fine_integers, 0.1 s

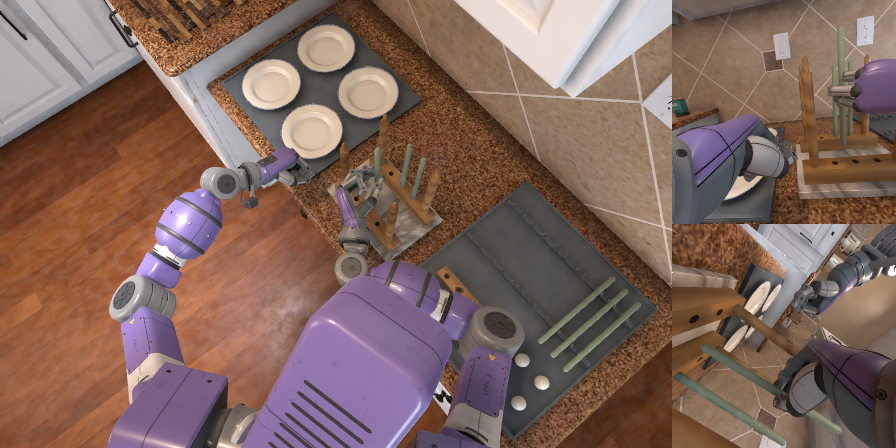R 620 3 199, 87 -49 1, 49 87 -1, 7, tips 14 35 124, 24 57 126, 6 57 126, -10 44 55. L 626 164 112, 8 -56 -82, -88 36 -33, 0, tips 35 -65 102, 20 -42 63, 6 -40 65, -10 -38 59. Base. Camera 192 -50 1118, 31 12 -94, 22 -98 -5
62037,317,19925,3931,15237,-4071,729,1449,3485,12446,2355,5686,12597,593,5742,12552,-998,4364,5540,62592,16372,11243,14520,-23817,7998,0,3455,-6503,10189,2033,-4211,6349,581,-3981,6450,-1002,-3787,5861,0,0,0

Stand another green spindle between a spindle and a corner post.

66410,-1129,19508,4182,15282,-4208,0,1584,4739,12038,2300,5005,12357,590,5211,12282,-997,4371,5542,62579,16372,11182,14515,-23805,7998,0,3425,-6579,10132,2074,-4130,6422,538,-3977,6468,-987,-3744,5919,3,-2,0
